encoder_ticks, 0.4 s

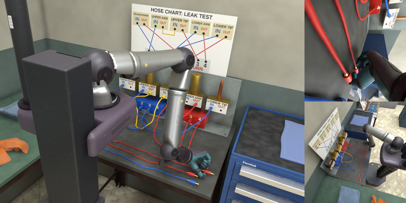R joints 28 95 -16 103 6 -72 -40, 347 -342 2, 0 -75 -67, 100 0 0, 14, tips 17 26 106, 17 67 108, 6 44 74, -10 40 66, -22 39 59. Torso joints 907. Base. Camera -553 -469 802, 80 36 -47, 44 -90 5
2366,3128,1866,3215,2121,1230,1588,14,17,26,106,17,67,108,6,44,74,-10,40,66,-22,39,59,907,0,0,2048

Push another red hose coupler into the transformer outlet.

2366,3128,1866,3215,2121,1230,1588,6,18,32,107,19,59,108,6,44,74,-10,40,66,-21,39,59,907,0,0,2048
